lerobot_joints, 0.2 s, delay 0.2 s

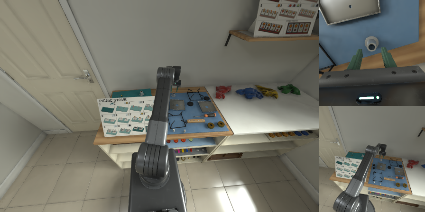R joints 15 78 25 0 77 2, 771 -256 77, 0 0 -100, 28 96 0, 46. Torso joints 536. Base. Head -6 46. Camera -86 -10 759, 69 -7 -72, -11 -99 0
{"j1.pos": 14.9, "j2.pos": 78.2, "j3.pos": 25.0, "j4.pos": 0.3, "j5.pos": 76.5, "j6.pos": 1.5, "grip.pos": 42, "t1.pos": 535.8, "forward.pos": 0.0, "left.pos": 0.0, "turn_left.pos": 0.0, "pan.pos": -6.2, "tilt.pos": 45.9}

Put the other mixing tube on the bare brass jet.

{"j1.pos": 14.9, "j2.pos": 78.1, "j3.pos": 25.5, "j4.pos": 0.3, "j5.pos": 76.1, "j6.pos": 1.6, "grip.pos": 42, "t1.pos": 535.8, "forward.pos": 0.0, "left.pos": 0.0, "turn_left.pos": 0.0, "pan.pos": -6.2, "tilt.pos": 45.9}
